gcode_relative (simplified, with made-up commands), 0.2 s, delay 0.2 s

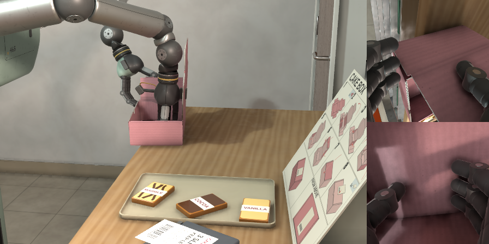R 591 -36 21, -8 1 -100, -10 99 2, 53, tips 0 -36 145, 23 34 147, 0 34 147, -23 35 146. L 494 115 82, 52 -22 -82, 85 12 51, 66, tips 0 43 145, 23 -41 146, 0 -40 146, -23 -41 146. Base. Camera 914 -1470 508, -18 94 -30, 98 18 -2

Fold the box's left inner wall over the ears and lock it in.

T1 M100 (ring) 0.0 -0.1 1.0
T2 G91 G1 X0.3 Y-0.1 Z0.4 A0.2 B0.2 C-0.3 S66.4
